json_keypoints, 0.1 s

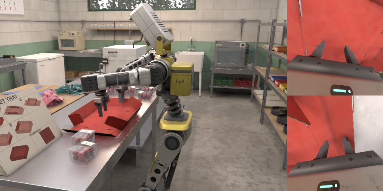R 398 -278 52, 0 8 -100, -1 -100 -8, 43. L 397 49 70, 0 -21 -98, 0 -98 21, 61. Base. Camera -241 1460 586, 25 -93 -26, -96 -26 0
{"right": {"points": [397.9, -287.7, 171.3, 397.9, -246.2, 54.3, 397.4, -309.4, 49.1]}, "left": {"points": [397.6, 74.4, 187.8, 397.3, 9.5, 79.0, 397.4, 88.8, 61.9]}, "base": [0.0, 0.0, 0.000]}

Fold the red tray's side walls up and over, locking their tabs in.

{"right": {"points": [397.3, -283.2, 166.5, 397.7, -246.3, 48.4, 397.2, -306.7, 45.0]}, "left": {"points": [398.2, 60.1, 178.6, 397.8, 10.0, 64.2, 397.9, 78.5, 55.0]}, "base": [0.1, -0.1, 0.000]}
